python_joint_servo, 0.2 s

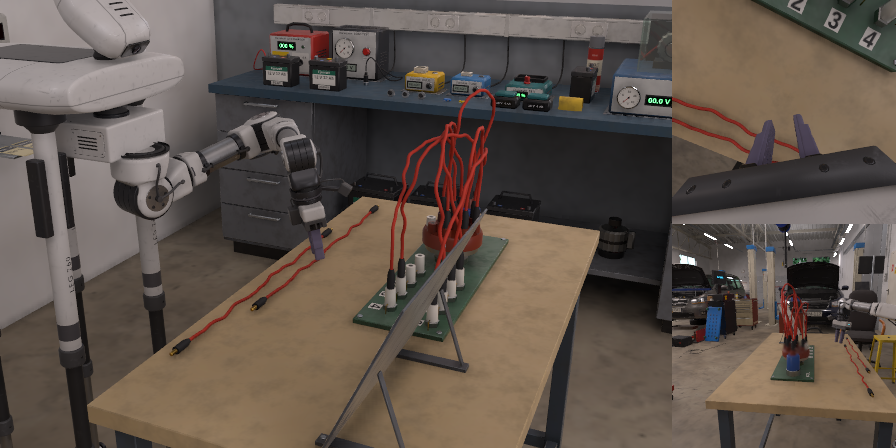R joints -71 102 76 125 82 94 -92, 647 65 901, 14 9 -99, 60 -80 1, 27. Torso joints 519. Base. Camera 1331 -1377 1566, -38 86 -35, 91 41 0
arm.servo_j([-1.242, 1.784, 1.328, 2.174, 1.428, 1.642, -1.604])
arm.gripper.move(0.027)
torso.move(0.519)
base.move(0.000, 0.000, 0.000)

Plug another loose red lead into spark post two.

arm.servo_j([-1.207, 1.776, 1.315, 2.140, 1.286, 1.663, -1.735])
